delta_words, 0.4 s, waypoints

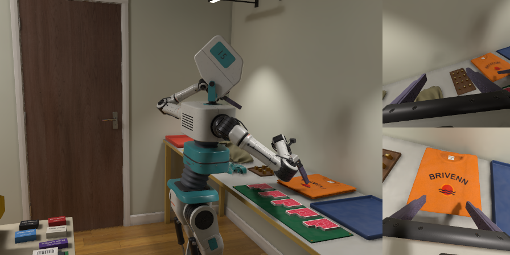R 594 583 1857, 50 83 24, 44 0 -90, 128. L 295 236 2274, 84 51 21, 20 7 -98, 128. Base. Camera 664, 0 17 99, 100 -2 0

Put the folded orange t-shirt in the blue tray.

R right 2 down 41 near 1 tipaway 0 L right 0
